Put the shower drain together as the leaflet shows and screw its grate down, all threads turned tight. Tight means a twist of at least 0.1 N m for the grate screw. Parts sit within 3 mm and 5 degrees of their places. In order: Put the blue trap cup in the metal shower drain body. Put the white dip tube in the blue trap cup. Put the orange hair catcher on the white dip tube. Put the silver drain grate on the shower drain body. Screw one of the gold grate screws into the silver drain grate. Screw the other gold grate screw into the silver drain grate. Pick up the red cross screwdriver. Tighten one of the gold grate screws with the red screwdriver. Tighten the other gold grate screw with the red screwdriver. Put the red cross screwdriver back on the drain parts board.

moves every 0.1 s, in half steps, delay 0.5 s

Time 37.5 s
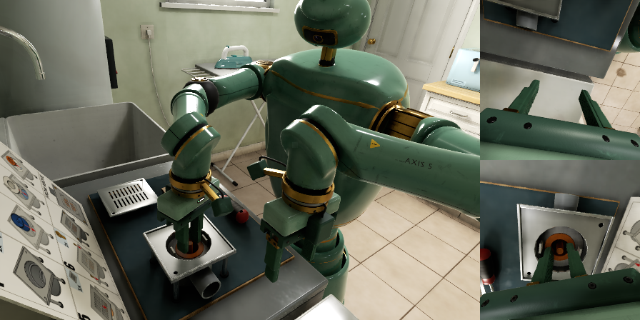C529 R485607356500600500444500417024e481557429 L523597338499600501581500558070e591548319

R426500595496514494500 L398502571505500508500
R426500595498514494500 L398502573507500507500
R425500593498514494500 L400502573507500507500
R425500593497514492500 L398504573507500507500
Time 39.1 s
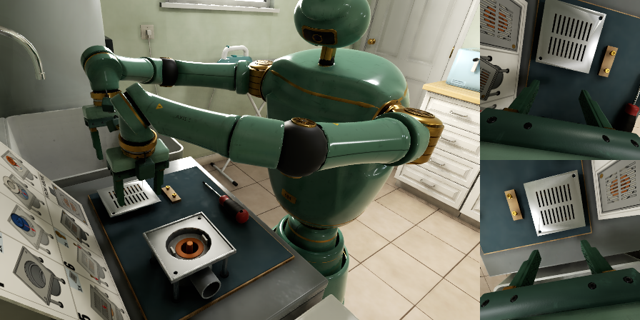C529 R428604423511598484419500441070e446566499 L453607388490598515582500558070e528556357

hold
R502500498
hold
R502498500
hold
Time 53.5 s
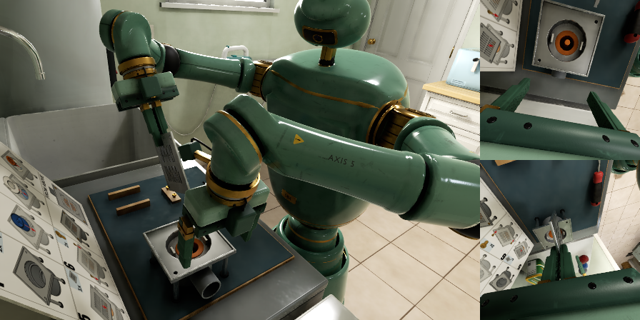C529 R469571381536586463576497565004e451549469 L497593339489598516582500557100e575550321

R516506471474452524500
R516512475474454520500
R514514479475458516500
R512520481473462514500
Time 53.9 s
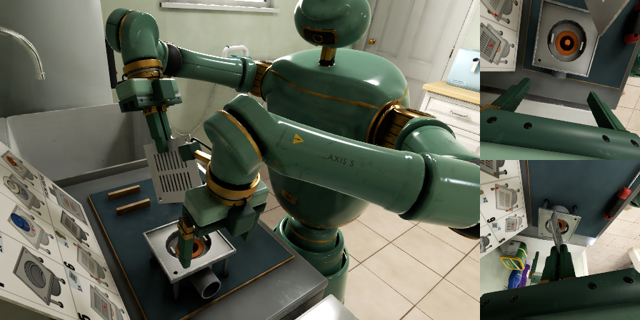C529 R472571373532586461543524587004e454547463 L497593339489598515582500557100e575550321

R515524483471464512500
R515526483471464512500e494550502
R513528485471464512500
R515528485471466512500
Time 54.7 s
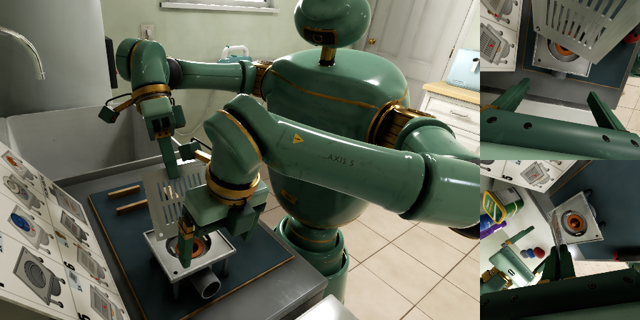C529 R478579362537577447476563574004e453560461 L497593339489598515582500557100e575550321

hold
hold
hold
hold
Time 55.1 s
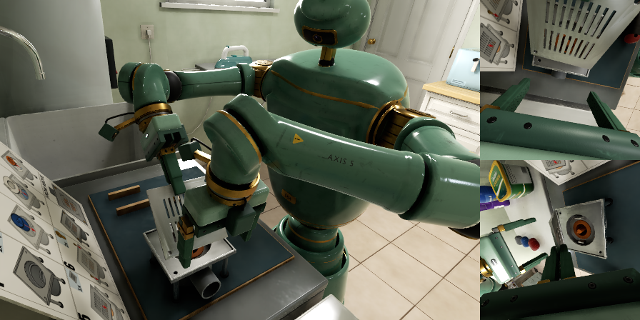C529 R480584360541571442459571558004e453565461 L497593339489598515582500557100e575550321

R502494502 L500498502
R502492502
hold
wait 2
R504508498498498496500
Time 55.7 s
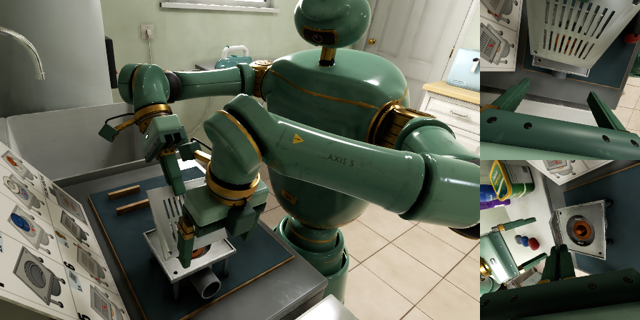C529 R480584360540571442459571558004e453565461 L497593339489598515582500557100e575550321

R508518495496496494500
R507522493496496494500
R506520496498496496500
R504510498
R502500502498500498500
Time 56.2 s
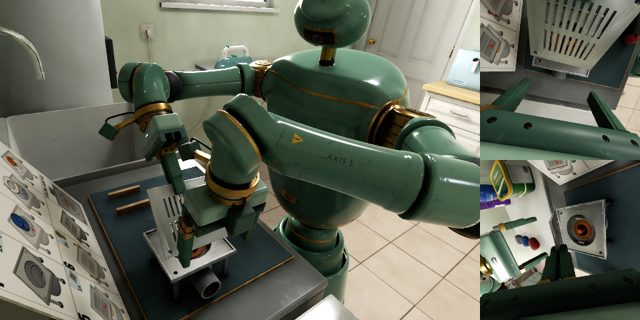C529 R480584360541571442459571558004e453566461 L497593340489598515582500557100e575550321

R500496502498500498500
hold
hold
R502500500
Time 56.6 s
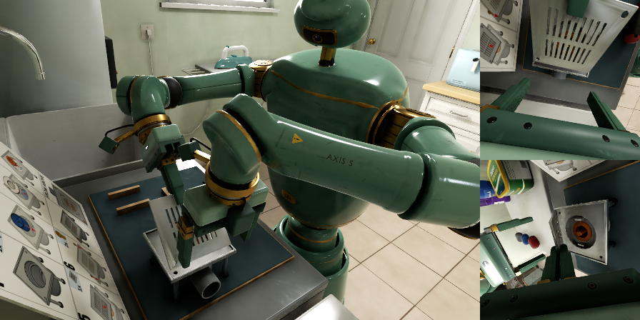C529 R481589358545568442460573556004e454570460 L497593340489598515582500557100e575550321

R502504500
R502506500
R504504500
R504500498
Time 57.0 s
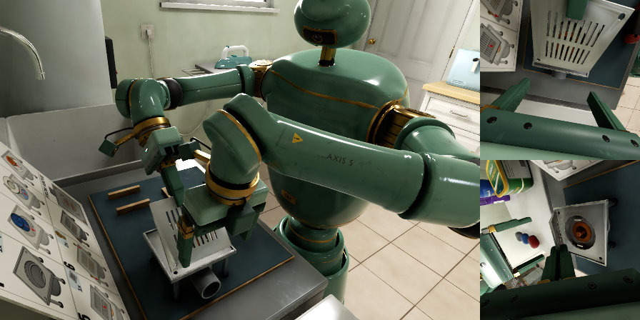C529 R481589358545568442460573555004e454570460 L497593340489598515582500557100e575550321

R504500496
R504500498
hold
hold
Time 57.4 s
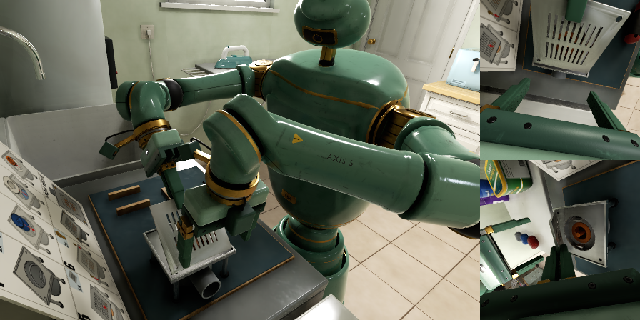C529 R481591358545568442461573555004e454571460 L497593340489598515582500557100e575550321

R500510504506500505540
R497520508511500509500
R495524508513500511500
R495522508513500511500 L500498502
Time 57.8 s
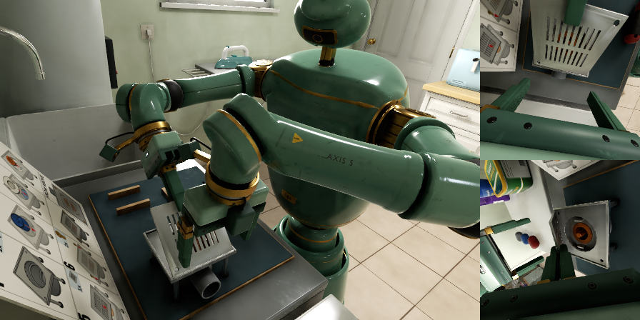C529 R482591357546567442461574555004e454571460 L497593340489598515582500557100e575550321

R497522508511500509500
R497520506509500507500
R497518506508500505500
R497518506508500505500
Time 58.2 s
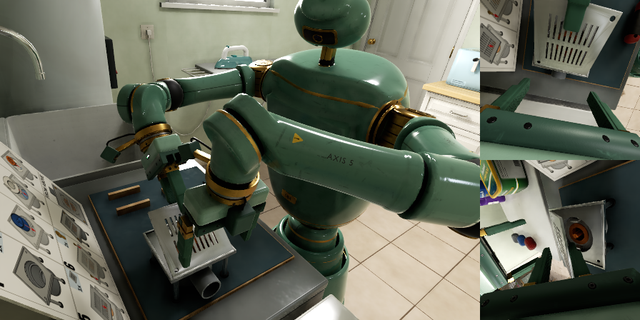C529 R481594358543572445458569559044e455570459 L497593340489598515582500557100e575550321

R499512506506500505500
R498506504506500505500
R498504504506500505500
R497502506504500504500
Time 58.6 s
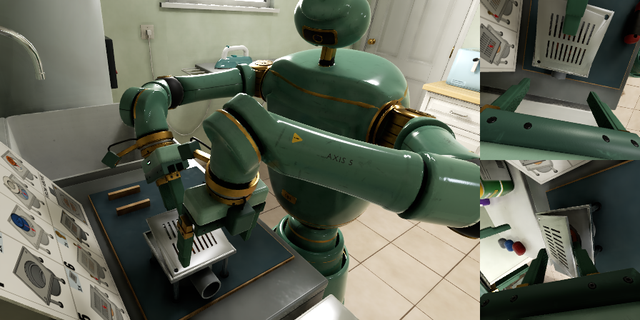C529 R480599360538578451454562564044e455568458 L497593340489598515582500557100e575550321

R497502506504500504500
R497502506506500505500
R497500506
R499500506504500504500
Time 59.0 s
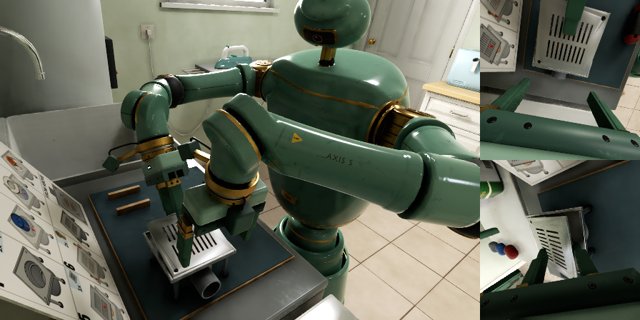C529 R479602361535582456452557567044e455566457 L497593340489598515582500557100e575550321

R499500506
R498500504
R498500504
R499500506
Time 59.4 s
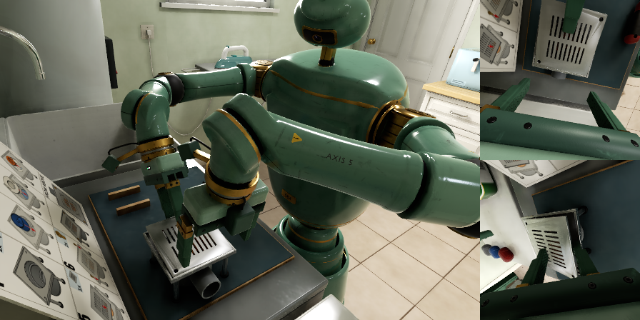C529 R478603362533585459451552569044e456565456 L497593340489598515582500557100e575550321

R497498508
R495496508
R493490513
R491486515
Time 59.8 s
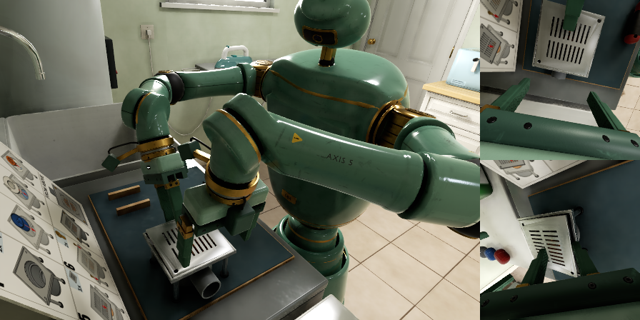C529 R478603363532586461450551570044e455565457 L497593340489598515582500557100e575550321

R495490510
hold
hold
hold
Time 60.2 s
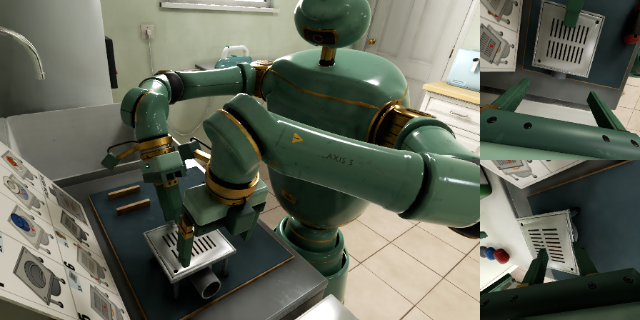C529 R477603364532586460450551570044e454564459 L497593340489598515582500557100e575550321

hold
R500492502 L502492502
R502476502e508466501 L502476502e500490504
R502460502500500502500e514440503 L502460502e501478510
R502448502e518432502 L504450504e501468512
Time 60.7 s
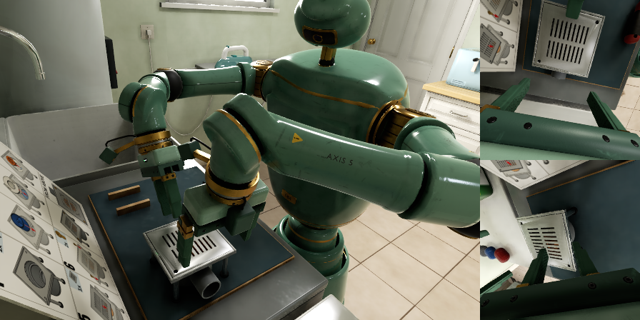C529 R476601366532586460450551570044e454564460 L497593340489598515582500557100e575550321

R502454502e516440501 L504454502e501468512
R498464500e516450501 L498464498e499470510
R498480500e514464499 L498480498e497482508
R500494500500500498500e506484500
L500500500
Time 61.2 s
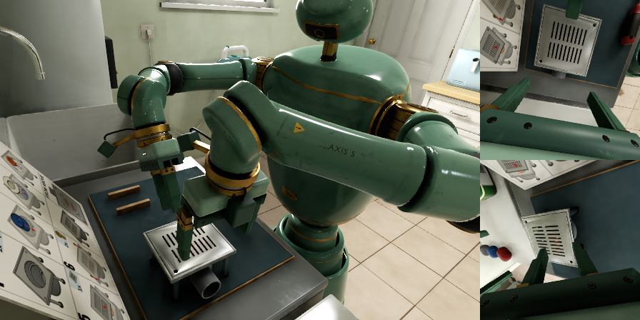C529 R476595366531586460450550570044e456553460 L497587340489598515582500557100e575545323

hold
L500496500
hold
R499498514506512498516
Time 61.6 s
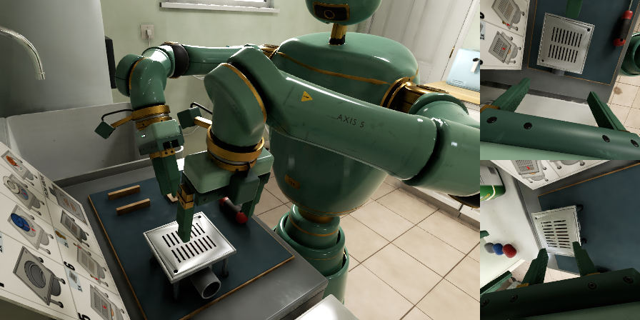C529 R476589366531586461449550570044e459545460 L497580340489598516582500557100e574541325

R491502541519542486500
R487504565530570475500
R484504578534582471500
R485504580536586473500
